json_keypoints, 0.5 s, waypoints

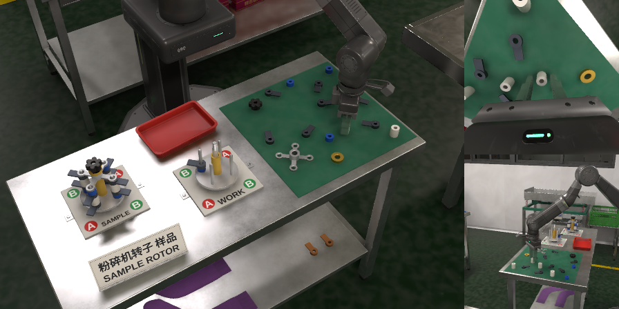R 674 142 740, -1 0 -100, 69 -73 0, 35. Base. Camera 1450 -664 1802, -59 35 -73, 54 84 -3
{"arm": {"points": [675.1, 141.6, 860.1, 655.4, 161.7, 740.2, 693.5, 121.5, 740.0]}, "base": [0.0, 0.0, 0.000]}

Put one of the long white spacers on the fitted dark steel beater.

{"arm": {"points": [675.3, 140.8, 855.3, 662.7, 154.1, 735.5, 686.6, 129.2, 735.2]}, "base": [0.5, 0.1, 0.000]}
